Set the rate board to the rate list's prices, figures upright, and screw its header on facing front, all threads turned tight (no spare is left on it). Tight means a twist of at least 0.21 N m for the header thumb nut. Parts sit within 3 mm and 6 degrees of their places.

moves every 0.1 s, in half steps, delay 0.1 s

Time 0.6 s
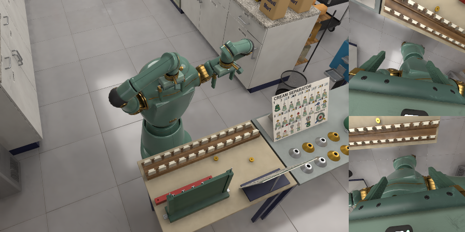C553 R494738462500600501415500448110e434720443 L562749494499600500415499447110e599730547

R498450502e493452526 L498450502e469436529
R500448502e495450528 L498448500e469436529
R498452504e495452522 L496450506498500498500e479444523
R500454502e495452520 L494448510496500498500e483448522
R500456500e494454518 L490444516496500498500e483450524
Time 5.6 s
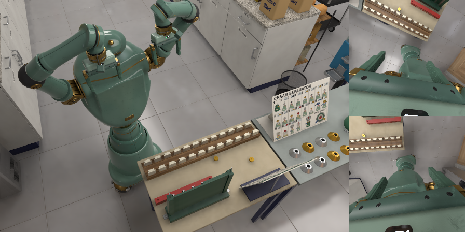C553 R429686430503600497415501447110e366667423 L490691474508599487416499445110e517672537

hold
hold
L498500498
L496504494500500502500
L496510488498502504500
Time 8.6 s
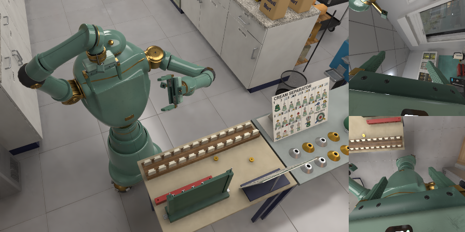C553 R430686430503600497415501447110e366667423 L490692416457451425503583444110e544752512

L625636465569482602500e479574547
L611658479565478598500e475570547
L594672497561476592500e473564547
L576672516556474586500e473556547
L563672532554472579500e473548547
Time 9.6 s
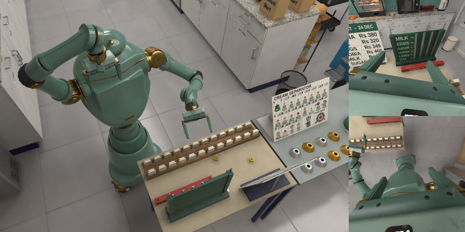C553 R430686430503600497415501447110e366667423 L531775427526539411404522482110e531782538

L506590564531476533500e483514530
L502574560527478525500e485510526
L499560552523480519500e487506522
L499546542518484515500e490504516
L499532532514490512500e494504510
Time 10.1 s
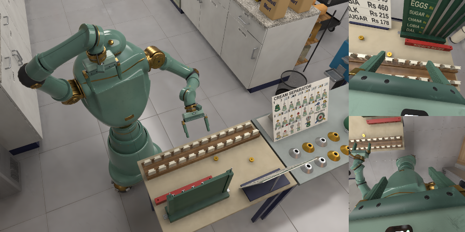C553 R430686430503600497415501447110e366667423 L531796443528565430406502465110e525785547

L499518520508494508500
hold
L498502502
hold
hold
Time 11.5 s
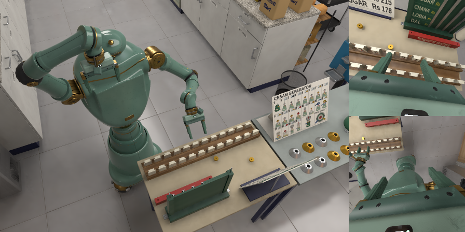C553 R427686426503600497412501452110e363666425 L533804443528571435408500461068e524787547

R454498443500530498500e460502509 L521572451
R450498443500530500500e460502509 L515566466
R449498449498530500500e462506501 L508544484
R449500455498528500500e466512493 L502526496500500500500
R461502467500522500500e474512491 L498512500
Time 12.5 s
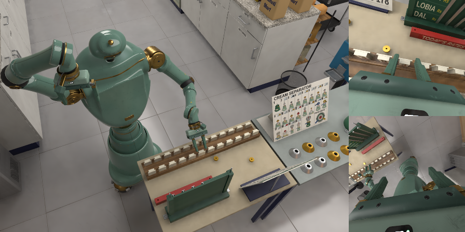C553 R410687407502600496401502487110e348669425 L537822434528571436408501461043e518794539

L500500500
hold
L498502504
L498508512
L498522514500498500500
L498538510
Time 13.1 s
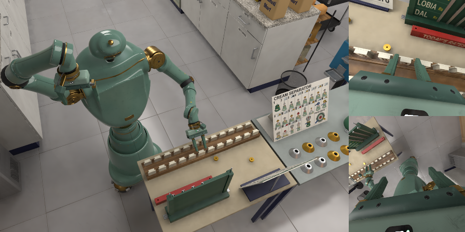C553 R410687407502600496401502487110e348669425 L537823435529571436408501460043e518794541

L498542506
L500534502
L500520502
L498506502
hold
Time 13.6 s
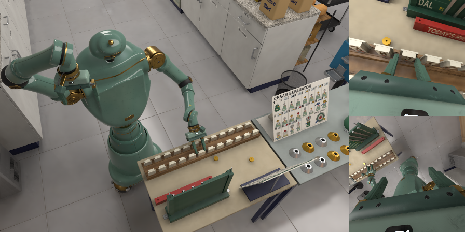C553 R410687407502600496401502487110e348669425 L536832436529571436408501460043e515796543

L500500500
L500500500500500500477
hold
hold
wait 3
L500480500
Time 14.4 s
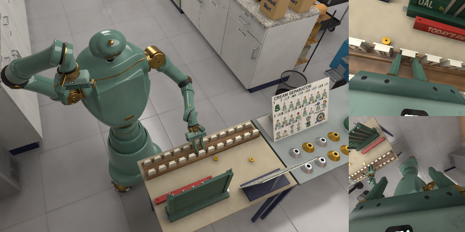C553 R410687407502600496401502487110e348669425 L536832436529571436408501460030e515796543

L498456494
L493430472
L489412448
L484410428
L482412414
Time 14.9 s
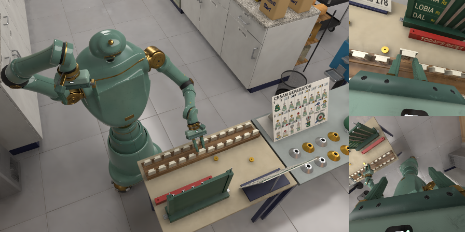C553 R410687408502600496401502487110e348669425 L536820432529571436409501460030e517795535

L481414408
L482414410
L482414410
L481412408
L481412408
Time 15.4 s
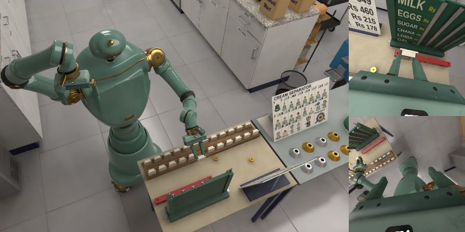C553 R410687407502600496401501487110e348669425 L531795405529571436409500460030e517790503

L481416408
L481428408
L481446408
L484466412
L486486424
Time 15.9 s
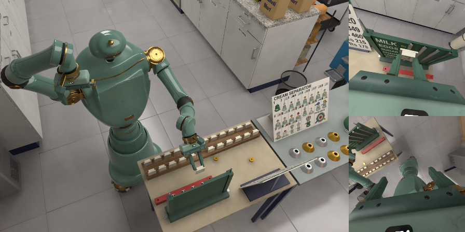C553 R410687407502600496401501487110e348669425 L526775379528572437408500460030e512772476

L491504454
R500498502 L498514484
L502514498
L502508500
L500504500
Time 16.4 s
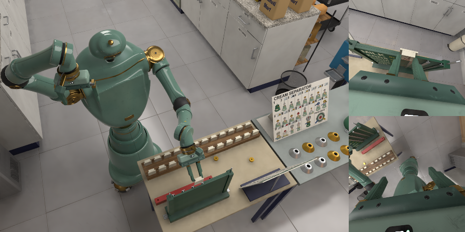C553 R410687407502600496401502487110e348668425 L524776368528571436408500460030e508765469

hold
hold
hold
hold
L498506502
L496516500
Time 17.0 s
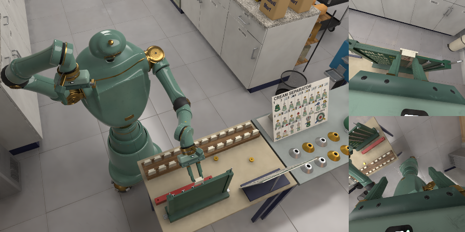C553 R410687407502600496401502487110e348668425 L524776368528571436408500460030e508765469

L498526500
L500536500
L502554502
L500570502
L500584502e500528518
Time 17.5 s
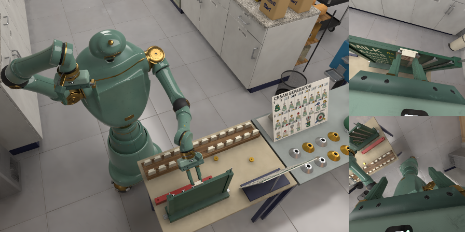C553 R410687407502600496401502487110e348668425 L524787368528571436408500460030e507769471

L500590502
L500596502
L500596502
L502594502
L502592502
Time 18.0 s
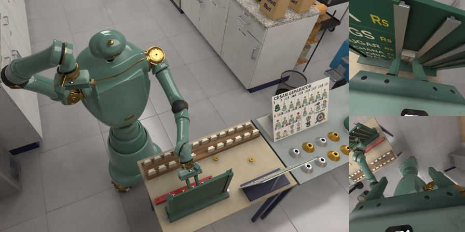C553 R410687407502600496401502487110e348668425 L523810368528572436408500460030e505777475

L502586504
L502574504
L502552504500498500500
L502532504
L502514502
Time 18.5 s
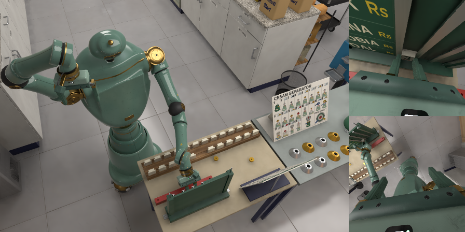C553 R410687407502600496401502487110e348668425 L523832368528571435408500460030e501780475

L502504504502500500512
hold
L502498502
hold
hold
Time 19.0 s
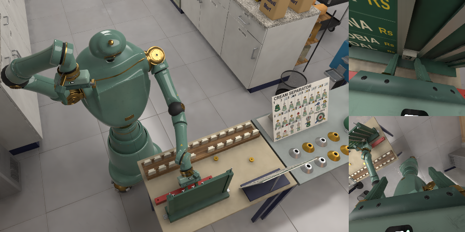C553 R410687407502600496401502487110e348668425 L524833369528572436408501460042e500780474

hold
hold
L496488512
L491474526
L483462552e532540559
L476456579e534548579
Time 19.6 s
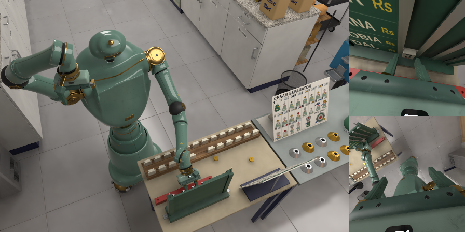C553 R410687407502600496401502487110e348669425 L523830371528572436408501460042e502783478

L471464601e527554591
L471478607e519550594
L471486611e513544594
L471486613e509536596
L473486611e507526594
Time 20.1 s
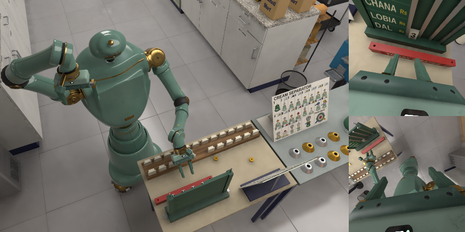C553 R410687407502600496401502487110e348669425 L515821397529571436408501460042e509796502

L473488609
L476502591
L484516566
L491520536
L496518512
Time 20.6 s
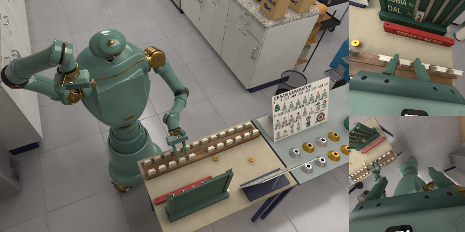C553 R410687407502600496401502487110e348669425 L509820423529571436408501460042e509801525

hold
L500504500
hold
hold
hold
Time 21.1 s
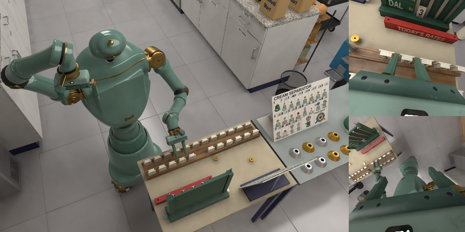C553 R410687407502600496401502487110e348668425 L508823424529571436409501460042e509801527

L500516500
L498534500
L498542500
L498536500
L500522500
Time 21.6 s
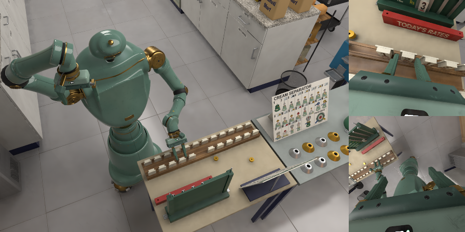C553 R410687407502600496401502487110e348668425 L508830424529571436408501460042e508802528

hold
hold
L500498500500500500477
hold
hold
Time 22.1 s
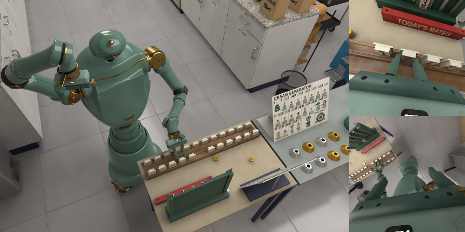C553 R410687407502600496401502487110e348668425 L508832424529571436408501460031e507802529

hold
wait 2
L498482500e508496496
L500460496
L501432478
L503412456
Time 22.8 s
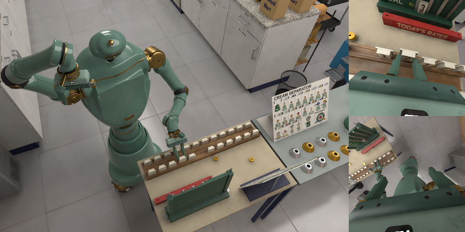C553 R410687407502600496401502487110e348669425 L508826423529571436408501460030e508802527

L504406434
L504412420
L504412414
L504412418e495458396
L504412418498500500500e497448402
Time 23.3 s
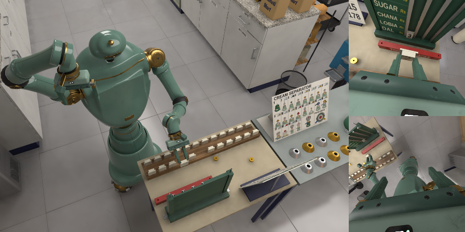C553 R410687407502600496401502487110e348668425 L510802403529572436409500459030e507797502

L504410416e493438404
L504410414
L504414414
L506432416
L506448414
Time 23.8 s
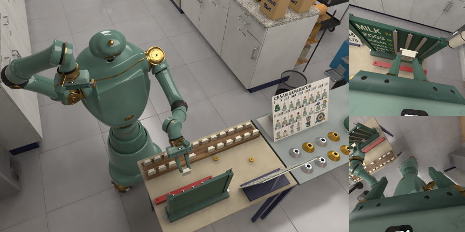C553 R410687407502600496401502487110e348668425 L511781381528572436409500460030e504779476

L504474422
L502496440
L503506466
L504510490
L502510500
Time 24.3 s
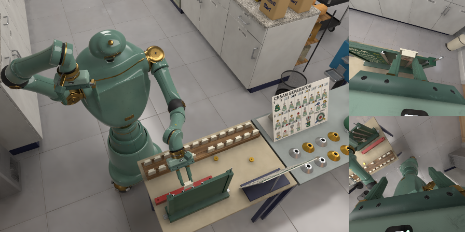C553 R410687407502600496401502487110e348668425 L512775363528572436408500460030e501763464

L500506502
hold
hold
hold
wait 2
L500510500
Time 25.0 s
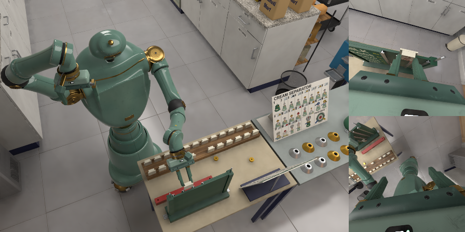C553 R410687407502600496401502487110e348669425 L512777363528571436408500460030e501764464

L500522502
L502536502
L500548500
L498572502
L500592502e502532518
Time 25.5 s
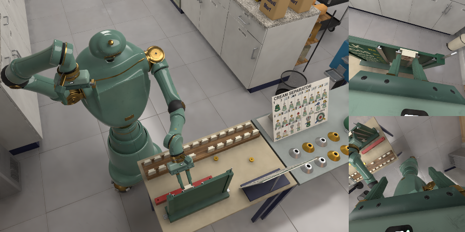C553 R410687407502600496401502487110e348669425 L512786363528571436408500460030e500768466

L500604504e501532520
L498604504e494530516
L498606502
L498606502
L498598504
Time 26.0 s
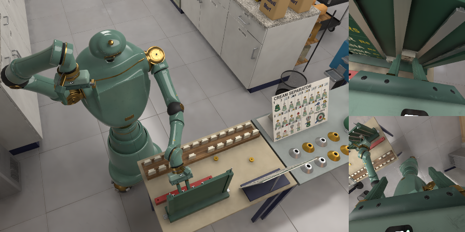C553 R410687407502600496401502487110e348669425 L512815363528571436408500460030e499776470

L498588502
L498564502
L498536504
L498516502
L500506504502500500512
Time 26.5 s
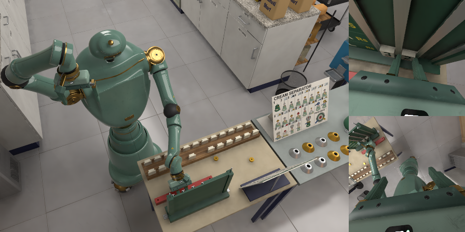C553 R410687407502600496401502487110e348668425 L512833364528571435408500460030e494778470

hold
hold
hold
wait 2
L492488512
L485476528
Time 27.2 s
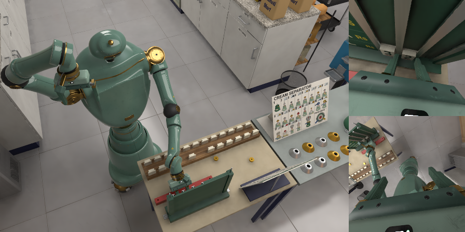C553 R410687407502600496401502487110e348669425 L511833364528572436408501460042e494778469

L467468553
L448464575e520562569
L432474586e504560572
L422486588e484558566
L418488586e472554563
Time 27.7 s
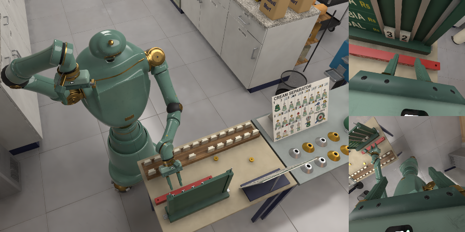C553 R410687407502600496401502487110e348669425 L498825382528571436408501460042e498792485

L418490588e464548559
L420490586e458542557
L416490588e452540557
L416490588e448536557
L418490588e446530558
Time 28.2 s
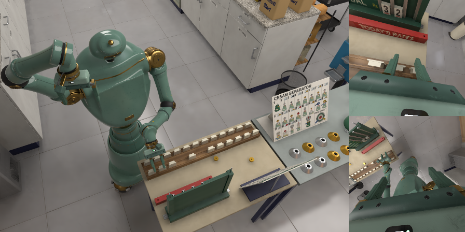C553 R410687407502600496401502487110e348669425 L478822403528571436408500460042e488805502

L422494582e446524556
L430504574e453518551
L453526549e479510541
L479544523e505504526
L492538508
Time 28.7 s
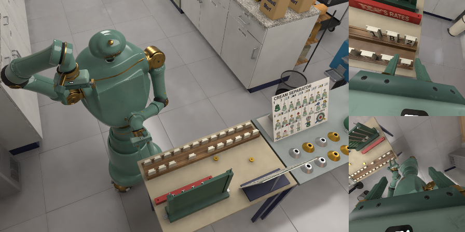C553 R410687407502600496401502487110e348668425 L459824423529571436408501460042e476810516

L496522504
L498508502
L500504500
hold
hold
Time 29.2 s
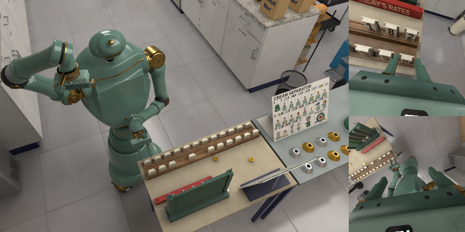C553 R410687407502600496401502487110e348669425 L459829424529571436408501460042e478811518

hold
hold
L500514502
L500532502
L500538500
L500534500
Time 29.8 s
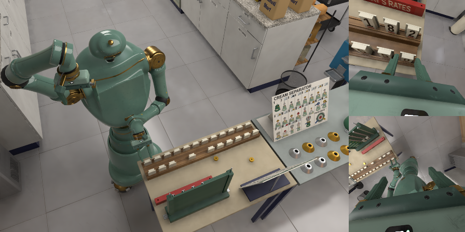C553 R410687407502600496401502487110e348669425 L459833424529571436409501460042e479811518

L500520500
hold
hold
L500500502500500502477
hold
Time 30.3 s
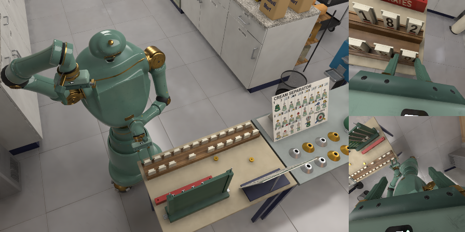C553 R410687407502600496401502487110e348669425 L459837424529571436408501460042e480811519

hold
L500500500
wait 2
L500480500e500500494
L502458496e496500488
L513432478e487496472
L527414457e485492452
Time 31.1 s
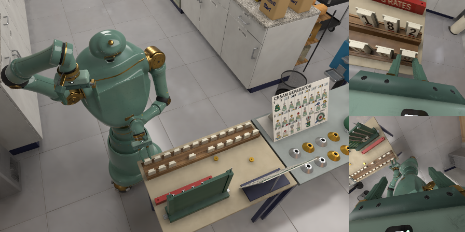C553 R410687407502600496401502487110e348669425 L459832423528571436408500460030e480811518

L540412437e490486432
L548418425e496478420
L550418421498500498500e502470414
L550418421e506462416
L550418421e510454416
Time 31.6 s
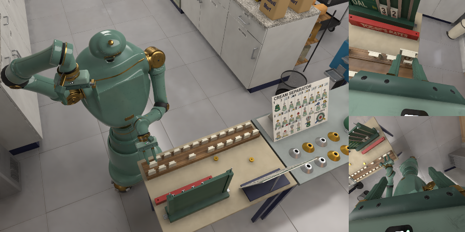C553 R410687407502600496401502487110e348669425 L470810406528572436409500460030e478805499

L550418421e514446416
L552420421e516440418
L552418421e520432421
L552418423e524424425
L552422423e528418433
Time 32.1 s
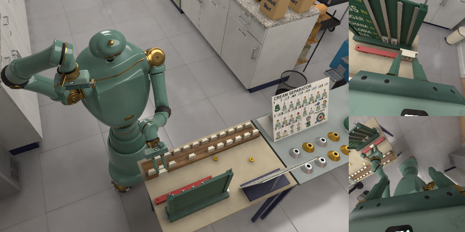C553 R410687407502600496401502487110e348669425 L484789384528572436408500460030e482790476

L552434423e530414443
L550450423e529414453
L546474431e525428465
L539494445
L523506469
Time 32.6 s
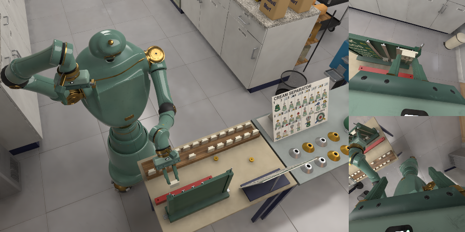C553 R410687407502600496401502487110e348668425 L498774362528572436408500460030e489767461

L510510492
L504510500
hold
hold
L500500502
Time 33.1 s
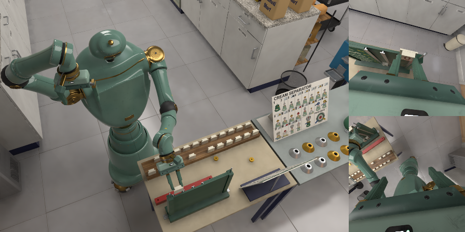C553 R410687407502600496401502487110e348669425 L501776358528571436408500460030e490764460

hold
hold
L498510500
L498522500
L498536500
L500550500
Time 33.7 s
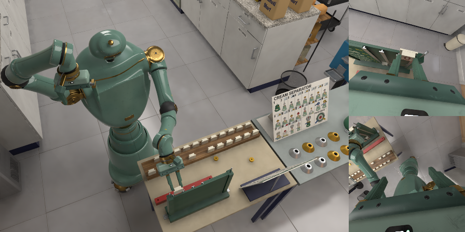C553 R410687407502600496401502487110e348669425 L501779358528571436408500460030e490765461

L500576502
L498590502500500502500
L498602504
L498606504
L498608504
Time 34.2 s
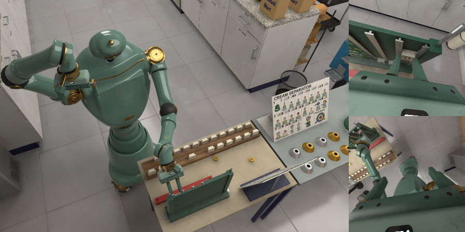C553 R410687407502600496401502487110e348669425 L501800358528571436408499460030e489773464

L498604502
L498600502
L498588502
L498564502500500500500
L498536502
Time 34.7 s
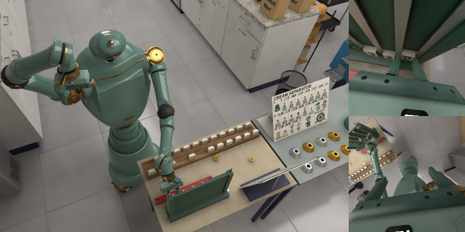C553 R410687407502600496401502487110e348669425 L500828359528571436408500460030e485776465

hold
L500502502500500500512
hold
hold
hold
